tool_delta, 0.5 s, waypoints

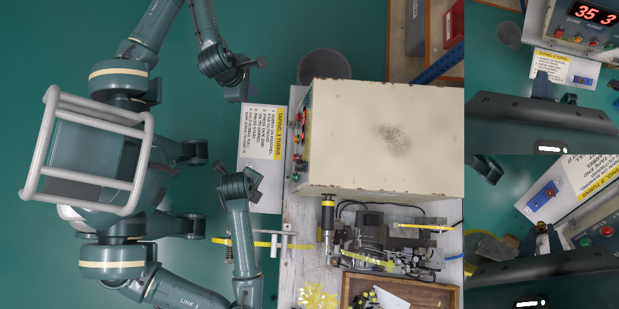R 47 1143 80, 21 98 0, 51 -11 85, 23. L 51 1052 345, 45 89 -3, -8 1 -100, 0. Base. Camera 2012, 0 99 16, 100 0 0

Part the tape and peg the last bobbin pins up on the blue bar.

R520495572508483484493 L500500499500500500501 B500500500
